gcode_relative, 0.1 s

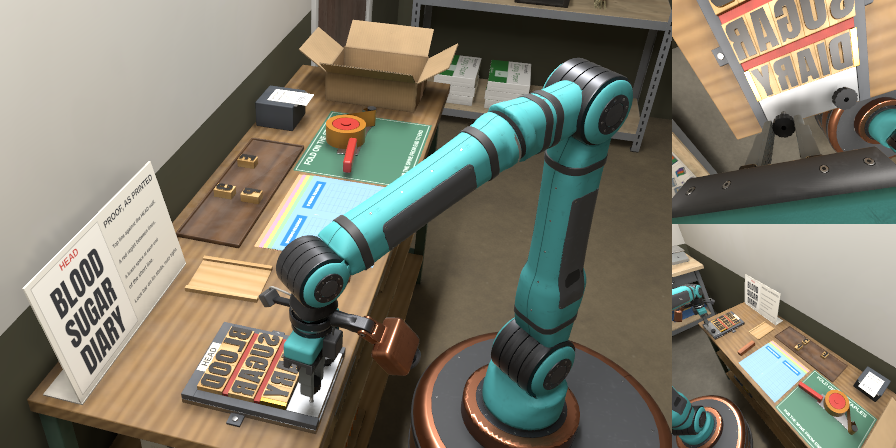R 565 235 70, 0 0 -100, -50 -86 0, 28. Camera 662 1046 942, -13 -81 -57, -99 14 2

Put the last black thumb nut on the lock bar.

G91 G1 X0.2 Y-0.7 Z-2.2 A0.0 B0.0 C0.0 S17.9
